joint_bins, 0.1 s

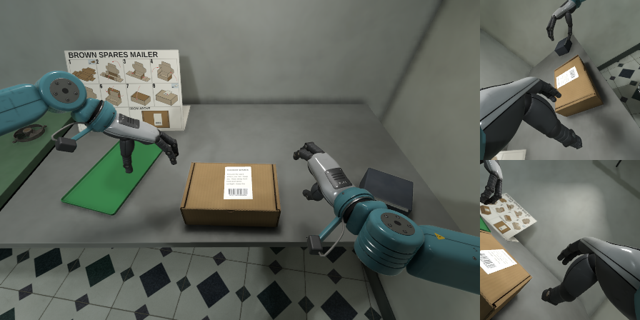R joints 47 54 -71 134 -19 -63 80, 492 -143 991, 63 15 -76, 74 17 65, 68, tips 15 5 124, 21 89 125, 4 88 125. L joints 89 50 -87 85 110 -58 -44, 537 212 981, 0 0 -100, -31 95 0, 88, tips 15 5 125, 21 -98 125, 4 -98 125. Torso joints 322. Base. Head 0 45. Camera 145 0 1380, 71 0 -70, 0 -100 0

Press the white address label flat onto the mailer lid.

done
